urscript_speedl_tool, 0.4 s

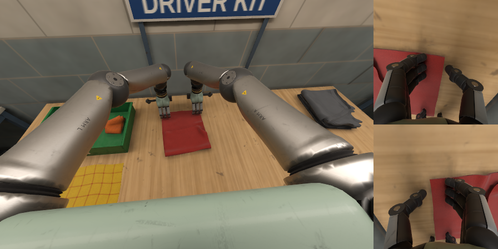R 60 628 559, 2 100 -6, 15 -6 -99, 38, tips 0 -29 145, 23 27 147, 0 27 147, -23 27 147. L -140 629 527, 0 100 -6, -15 6 99, 38, tips 0 29 145, 23 -27 147, 0 -27 147, -23 -27 147. Base. Head -5 55. Camera 650, 0 82 57, 100 0 0

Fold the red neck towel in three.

speedl(in_tool([0.000, 0.000, 0.005, 0.00, 0.00, 0.00]), a=5) # right
rq_move(179) # right
set_thumb([0.000, 0.000, 0.000]) # right
set_index([0.000, 0.000, 0.000]) # right
set_middle([0.000, 0.000, 0.000]) # right
set_ring([0.000, 0.000, 0.000]) # right
speedl(in_tool([-0.002, 0.002, 0.005, 0.00, 0.00, 0.00]), a=5) # left
rq_move(179) # left
set_thumb([0.000, 0.000, 0.000]) # left
set_index([0.000, 0.000, 0.000]) # left
set_middle([0.000, 0.000, 0.000]) # left
set_ring([0.000, 0.000, 0.000]) # left
set_base([0.000, 0.000, 0.000])
set_head([0.00, 0.00])
